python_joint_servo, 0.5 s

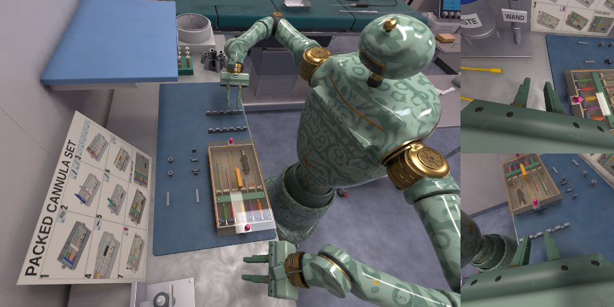R joints 91 94 -82 129 -76 61 -63, 399 -270 121, 24 68 -69, 94 -34 0, 28. L joints 96 72 -85 113 92 -56 -147, 580 293 121, 61 -33 -72, -47 -88 1, 28. Torso joints 255. Base. Camera 698 327 727, -27 -51 -82, -93 36 9
right.servo_j([1.591, 1.641, -1.428, 2.260, -1.320, 1.063, -1.093])
right.gripper.move(0.028)
left.servo_j([1.684, 1.252, -1.482, 1.970, 1.604, -0.981, -2.570])
left.gripper.move(0.028)
torso.move(0.255)
base.move(0.000, 0.000, 0.000)

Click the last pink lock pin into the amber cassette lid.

right.servo_j([1.584, 1.700, -1.420, 2.241, -1.292, 1.121, -1.190])
left.servo_j([1.684, 1.251, -1.482, 1.969, 1.604, -0.982, -2.568])
